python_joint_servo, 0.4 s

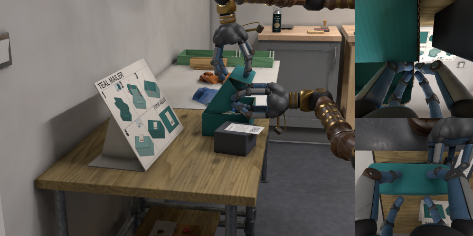R joints 33 89 -85 79 95 -100 1, 755 -186 213, -15 0 -99, 69 71 -10, 94, tips 0 -57 179, 59 0 179, 0 57 179, -57 0 179. L joints 26 36 -94 107 -48 -77 32, 737 -78 136, 100 -1 -5, -3 72 -70, 14, tips 0 17 178, 17 0 178, 2 -17 178, -15 1 177. Torso joints 288. Base. Camera 556 1637 600, 21 -93 -29, -98 -22 -2
right.servo_j([0.582, 1.561, -1.489, 1.385, 1.654, -1.750, 0.020])
right.gripper.move(0.094)
right.move_thumb(0.000, -0.057, 0.179)
right.move_index(0.059, 0.000, 0.179)
right.move_middle(0.000, 0.057, 0.179)
right.move_ring(-0.057, 0.000, 0.179)
left.servo_j([0.459, 0.635, -1.640, 1.865, -0.833, -1.347, 0.562])
left.gripper.move(0.014)
left.move_thumb(0.000, 0.017, 0.178)
left.move_index(0.017, 0.000, 0.178)
left.move_middle(0.002, -0.017, 0.178)
left.move_ring(-0.015, 0.001, 0.177)
torso.move(0.288)
base.move(0.000, 0.000, 0.000)

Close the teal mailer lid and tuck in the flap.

right.servo_j([0.587, 1.558, -1.493, 1.396, 1.643, -1.740, 0.026])
right.move_index(0.052, 0.003, 0.179)
right.move_middle(0.000, 0.058, 0.179)
left.servo_j([0.511, 0.602, -1.693, 1.932, -0.860, -1.374, 0.534])
left.gripper.move(0.016)
left.move_thumb(0.000, 0.016, 0.178)
left.move_middle(0.000, -0.019, 0.179)
